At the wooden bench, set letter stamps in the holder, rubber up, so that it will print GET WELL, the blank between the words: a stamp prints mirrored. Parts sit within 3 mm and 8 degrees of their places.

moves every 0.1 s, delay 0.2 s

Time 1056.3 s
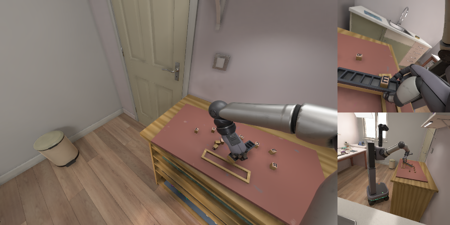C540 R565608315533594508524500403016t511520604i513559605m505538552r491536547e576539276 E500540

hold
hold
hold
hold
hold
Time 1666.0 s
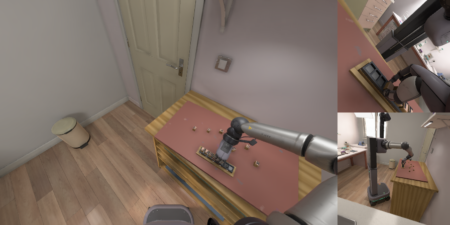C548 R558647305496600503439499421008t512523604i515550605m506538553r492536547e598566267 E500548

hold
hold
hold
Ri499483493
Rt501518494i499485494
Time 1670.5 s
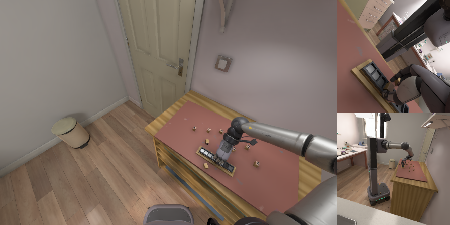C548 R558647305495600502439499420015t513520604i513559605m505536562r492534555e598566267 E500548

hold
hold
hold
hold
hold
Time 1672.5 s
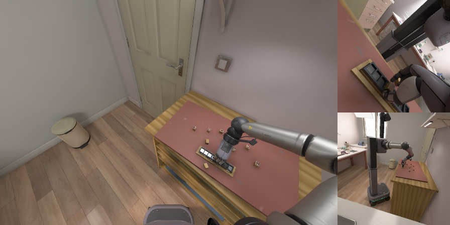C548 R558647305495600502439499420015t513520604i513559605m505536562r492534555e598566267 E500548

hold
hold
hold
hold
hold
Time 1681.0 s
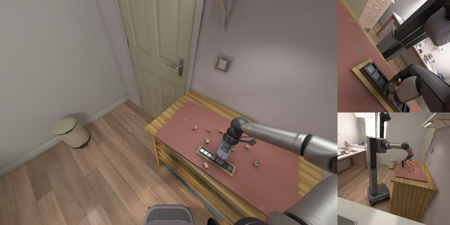C548 R558647305495600503440499420010t512523604i513554605m506537560r492534553e598566268 E500548

Rr500500501
hold
R500506500
hold
R500507500
Rt500501500
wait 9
Rt500501500
hold
hold
hold
hold
hold
hold
hold
R500505500
R500503500
R500503500498500498500
R499503500497500495500
R498503501494500492500
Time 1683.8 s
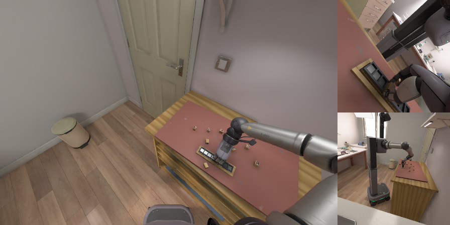C548 R558648305495600503439499420011t512522605i513554605m506537561r492534554e598566268 E500548

R497503502492500490500
R497503502490500487500t501501500
R497503502489500486500i500499500
R496503502489499485500
R496503502489500485500
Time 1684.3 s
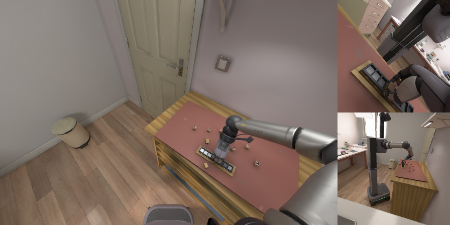C548 R558648306506600494439499420011t512522605i513555605m506537561r492534554e594564274 E500548

R496503502489500485500
R497504501490500486500
R498503501492500489500
R499503501494500492500
R500503500496500495500
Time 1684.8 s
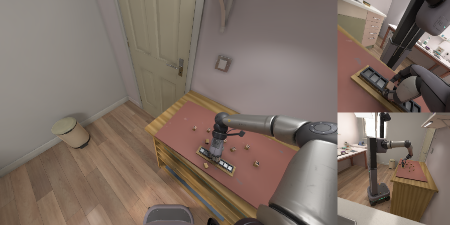C548 R557648306527594479440500420010t514522605i513554605m506537561r492534554e585562285 E500548

R500503500
R500503500
hold
hold
hold
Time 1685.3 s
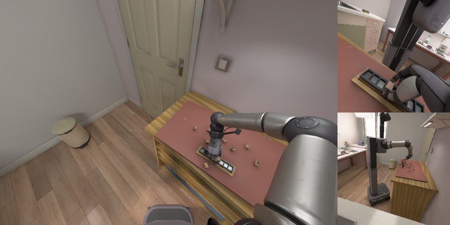C548 R557648306534591474440499420010t514522605i513554605m506537561r492534554e581563288 E500548

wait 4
R500503500501500502500
R501503500503500504500
R501502499505500507500
R502502499507500509500
R502502499509500511500
R502502499510500512500
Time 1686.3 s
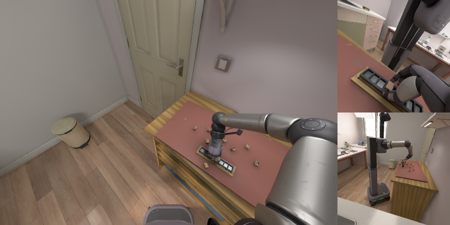C548 R557648306529593477440499420010t514522605i513554605m506537561r492534554e583562287 E500548

R502503498511500513500
R502503498511500513500
R501503499510501513500
R501503499509500512500
R501503500507500509500
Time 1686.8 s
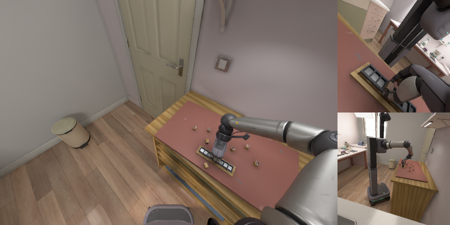C548 R558647306512599491440500420010t514522605i513553605m506537561r492534554e591563278 E500548

R500503500505500507500
hold
hold
hold
hold
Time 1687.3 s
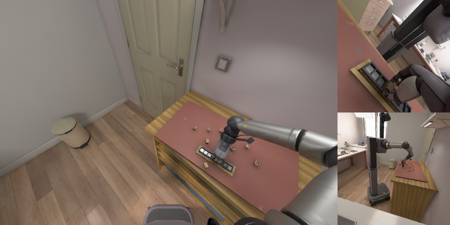C548 R557647306500600500440500420010t513522605i513553605m506537561r492534554e596565271 E500548

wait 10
R500503500
R500502500
R500501500
hold
hold
hold
hold
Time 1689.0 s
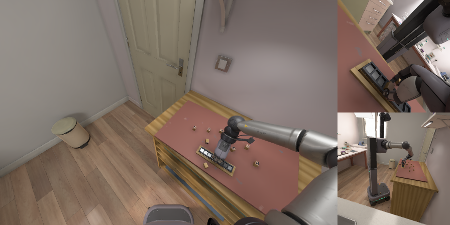C548 R557647306500600500440500420010t513522605i513554605m506537561r492534554e596565271 E500548

hold
hold
hold
hold
hold
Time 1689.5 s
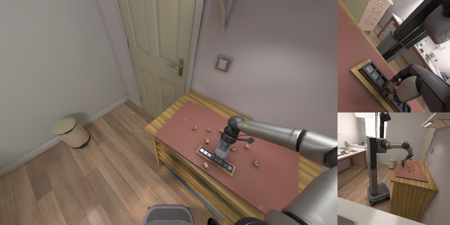C548 R557647306500600500440500420010t513523605i513554605m506537561r492534554e596565271 E500548

hold
hold
hold
hold
hold
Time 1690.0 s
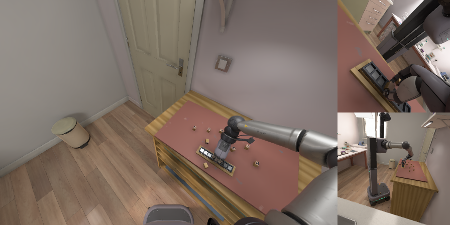C548 R557647306500600500440500420010t513523605i513554605m506537561r492534554e596565271 E500548

hold
hold
hold
R500500500
R500499500i500501500m500500501
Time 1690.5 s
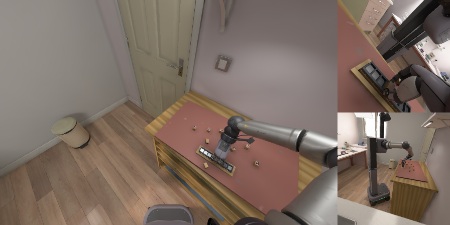C548 R557647306500600500440500420010t513523605i513554605m506537561r492534554e596565271 E500548

R499498499t500499500i500502500r500500501
R499497499t500498500i500503500m499500501
Ri500503500
Rm500500501
Rt500499500
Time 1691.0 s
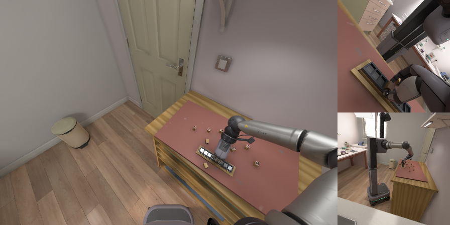C548 R557647305500600500440500420012t513522605i513556605m505537562r492534555e596564270 E500548

hold
hold
Rt500501500
hold
hold
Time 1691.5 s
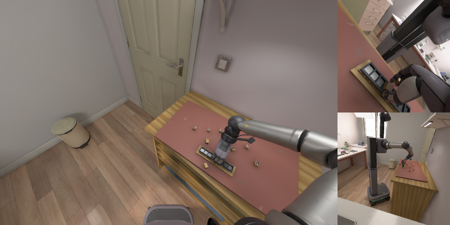C548 R557646305500600500440500420015t512520605i513558605m506537562r492534555e596564270 E500548

hold
hold
hold
hold
hold
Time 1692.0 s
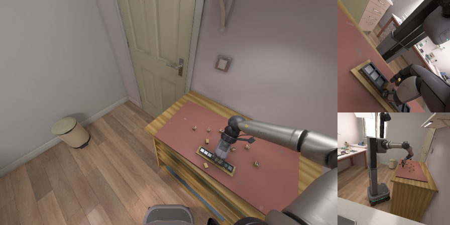C548 R557646305500600500440500420015t512520605i513558605m506537562r492534555e596564270 E500548

hold
hold
hold
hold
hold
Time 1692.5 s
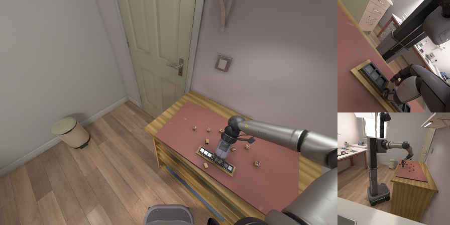C548 R557647305500600500440500420015t512520605i513558605m506537562r492534555e596564270 E500548

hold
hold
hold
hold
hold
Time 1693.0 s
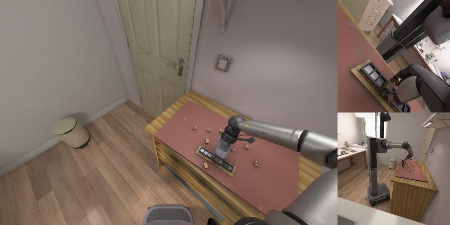C548 R557647305500600500440500420015t512520605i513558605m506537562r492534555e596564270 E500548

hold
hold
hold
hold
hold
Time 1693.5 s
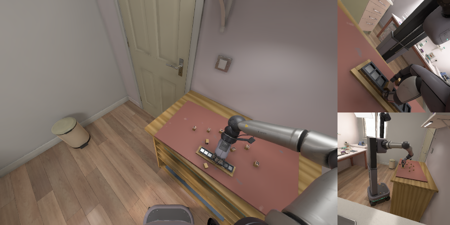C548 R557647305500600500440500420015t512520605i513558605m506537562r492534555e596564270 E500548

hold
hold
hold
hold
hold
